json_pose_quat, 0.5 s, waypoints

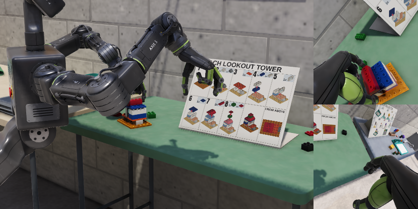R 449 -407 249, 1 0 -100, 92 -39 1, 73, tips 15 3 125, 23 91 125, 6 91 125, -10 41 66, -22 39 59. L 412 132 98, -2 -1 -100, -99 -15 2, 49, tips 15 -3 124, 15 -90 125, 6 -43 72, -10 -40 63, -22 -40 56. Base. Camera -160 -1637 564, 34 90 -25, 93 -36 -1
{"right": {"position": [0.449, -0.407, 0.249], "rotation": [0.002, 0.833, 0.553, 0.006], "gripper": 0.073, "thumb": [0.015, 0.003, 0.125], "index": [0.023, 0.091, 0.125], "middle": [0.006, 0.091, 0.125], "ring": [-0.010, 0.041, 0.066], "little": [-0.022, 0.039, 0.059]}, "left": {"position": [0.412, 0.132, 0.098], "rotation": [0.011, 0.757, -0.654, -0.005], "gripper": 0.049, "thumb": [0.015, -0.003, 0.124], "index": [0.015, -0.090, 0.125], "middle": [0.006, -0.043, 0.072], "ring": [-0.010, -0.040, 0.063], "little": [-0.022, -0.040, 0.056]}, "base": [0.000, 0.000, 0.000]}

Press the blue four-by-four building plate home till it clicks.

{"right": {"position": [0.449, -0.408, 0.248], "gripper": 0.074, "ring": [-0.010, 0.041, 0.065], "little": [-0.022, 0.040, 0.059]}, "left": {"position": [0.416, 0.100, 0.101], "rotation": [-0.002, 0.756, -0.654, 0.001], "gripper": 0.048, "middle": [0.006, -0.044, 0.074], "ring": [-0.010, -0.040, 0.065], "little": [-0.021, -0.040, 0.059]}}
